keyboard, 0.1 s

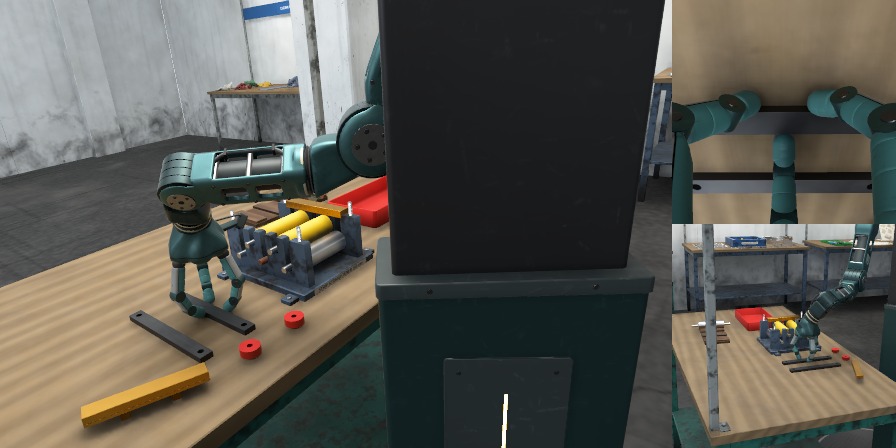R -248 394 698, 1 100 -1, 34 -1 -94, 37, tips 0 -29 151, 25 15 152, -20 11 151. Base. Camera 411, -3 36 93, 100 9 0

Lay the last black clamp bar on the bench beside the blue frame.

> r10 e1 z5 thumb 0 -1 0 index 1 1 0 middle -1 0 0
